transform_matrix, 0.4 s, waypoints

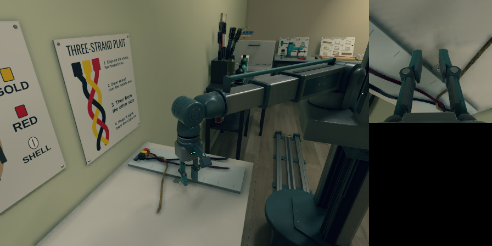R 499 575 829, 0 -1 -100, 63 78 -1, 25. Base. Camera 314 1060 1271, 34 -83 -43, -93 -37 -2
matrix: -0.776 0.631 -0.003 0.499 0.631 0.776 -0.006 0.575 -0.001 -0.007 -1.000 0.829; gripper: 0.025
base: 0.000 0.000 0.000

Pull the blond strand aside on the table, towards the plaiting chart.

matrix: -0.268 0.963 0.002 0.558 0.963 0.268 -0.004 0.674 -0.004 0.001 -1.000 0.825; gripper: 0.030
